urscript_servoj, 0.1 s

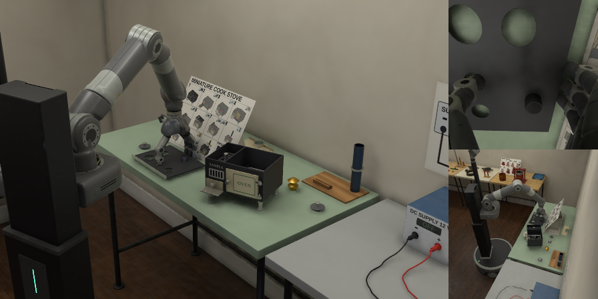R joints 2 55 15 84 -32 49 29, 682 94 22, 1 0 -100, 93 -36 1, 122, tips 0 -74 175, 30 72 178, 0 71 178, -30 71 178. Torso joints 788. Base. Camera -1129 -1228 1057, 78 47 -41, 52 -86 0
servoj([0.0311, 0.9673, 0.2673, 1.4730, -0.5518, 0.8566, 0.5117])
rq_move(51)
set_thumb([0.000, -0.074, 0.175])
set_index([0.030, 0.072, 0.178])
set_middle([0.000, 0.071, 0.178])
set_ring([-0.030, 0.071, 0.178])
set_torso([0.788])
set_base([0.000, 0.000, 0.0000])

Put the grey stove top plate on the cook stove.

servoj([0.0282, 0.9655, 0.2637, 1.4789, -0.5536, 0.8427, 0.5211])
rq_move(80)
set_thumb([0.000, -0.071, 0.176])
set_index([0.030, 0.068, 0.178])
set_middle([0.000, 0.068, 0.178])
set_ring([-0.030, 0.068, 0.178])
set_base([0.000, 0.000, 0.0004])
